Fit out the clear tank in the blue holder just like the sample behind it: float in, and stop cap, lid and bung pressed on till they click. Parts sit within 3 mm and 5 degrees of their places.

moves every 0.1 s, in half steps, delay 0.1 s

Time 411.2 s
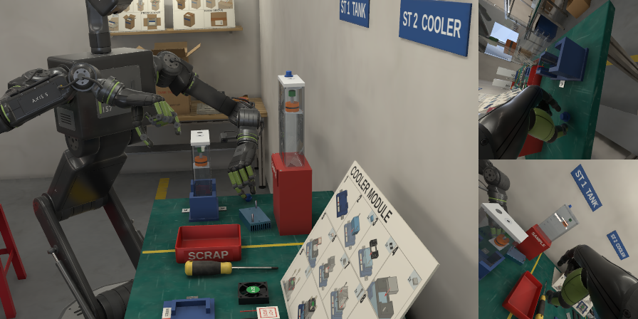C517 R450581566539590480592464515036t515511624i515582626m507543574r490540566l479539560e340574561 L499642624533592478555500583016t515474625i515431626m506456574r490460566l478461559e495609727

L499502502
L499500502
hold
hold
Lt500494500i500506500
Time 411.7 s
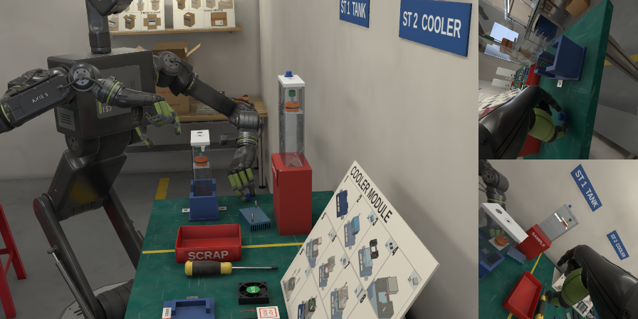C517 R450581566539590480592464515036t515511624i515582626m507543574r490540566l479539560e340574561 L498643624533592478556500583016t515474625i515431626m506456574r490460566l478461559e495610727

hold
Lt500494500i500507500
Lt500494500i501507500
Lt500497499i500505499
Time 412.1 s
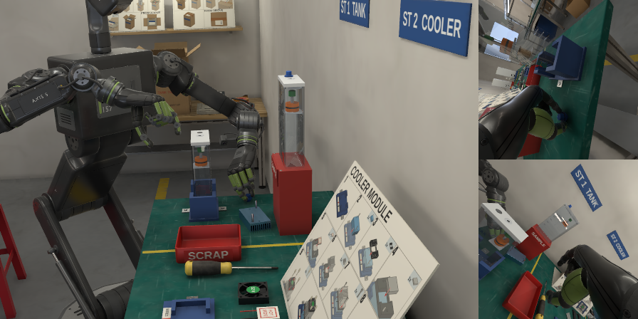C517 R450581566539590480592464515036t515511624i515582626m507543574r490540566l479539560e340574561 L498643624533592478556500583008t515469625i515437626m506456574r490460566l478461559e495610727

Lt501493497i501508497m500500498r500499498l501500499
L499500502502500501500t501492497i501508497m500500497r500500497l501500497
Lt501490498i501508498r500500497
L499500502i501508498m500500497r500500497l500500497
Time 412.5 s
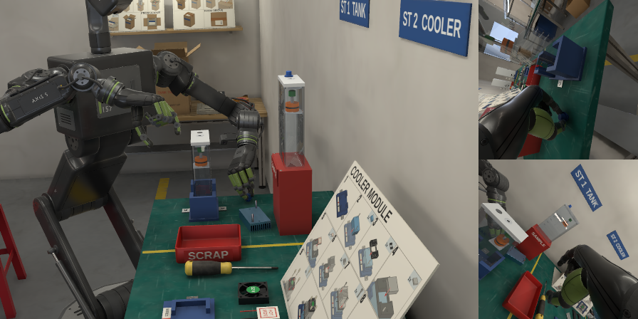C517 R450581566539590480592464515036t515511624i515582626m507543574r490540566l479539560e340574561 L498643624533592479556500583003t515466624i516441625m506456572r490460564l479461557e495610727

Lt501491498i501509498m500500497r500500497
Lt502490497i502510497m500500497r500500497l500499498
L499498502t502488496i502511496m500500497r500499498l500499498
L499476502t501487496i502513496m500500497r500499498
